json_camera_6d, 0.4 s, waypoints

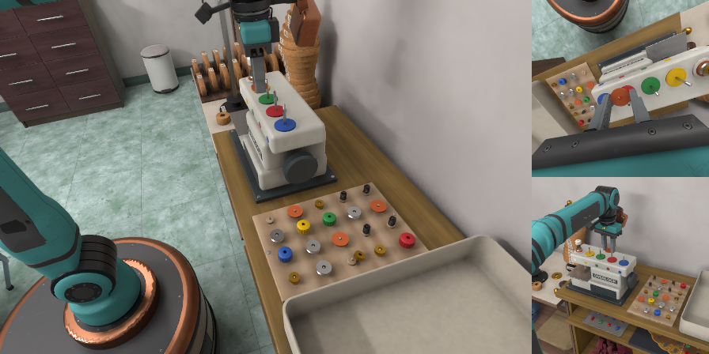R -14 -191 626, 8 74 67, -15 -65 74, 32. Camera 530, -8 -73 -67
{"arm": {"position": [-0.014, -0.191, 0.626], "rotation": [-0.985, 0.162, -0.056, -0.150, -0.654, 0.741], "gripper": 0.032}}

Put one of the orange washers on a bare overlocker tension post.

{"arm": {"position": [-0.017, -0.273, 0.727], "rotation": [-0.955, 0.251, -0.161, -0.286, -0.626, 0.725], "gripper": 0.000}}
